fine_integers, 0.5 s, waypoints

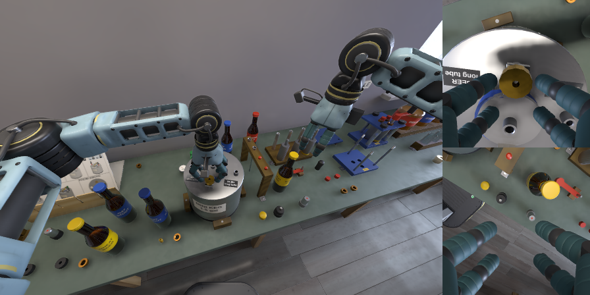R 447 -254 1071, 0 0 -100, 76 -65 0, 35, tips 18 -26 131, 19 26 131, -19 26 131, -19 -26 131. L 427 36 955, 0 0 -100, 3 100 0, 34, tips 19 25 131, 19 -26 131, -19 -25 131, -19 26 131. Base. Head 0 45. Camera 135 -1 1370, 70 0 -71, 0 -100 0
44673,-25410,107079,28528,13110,34,3500,1841,-2557,13143,1857,2564,13126,-1857,2552,13134,-1857,-2565,13135,42740,3559,95496,452,31407,5,3436,1854,2506,13059,1857,-2551,13133,-1857,-2526,13100,-1857,2556,13088,0,0,0,-10,7861

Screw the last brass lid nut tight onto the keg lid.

44672,-25427,107075,28523,13109,30,3463,1841,-2552,13146,1857,2502,13067,-1857,2597,13124,-1857,-2599,13125,42730,3544,95493,365,31407,10,2524,1854,2134,13079,1857,-1996,13088,-1857,-2029,13055,-1857,2108,13042,0,3,0,-12,7860
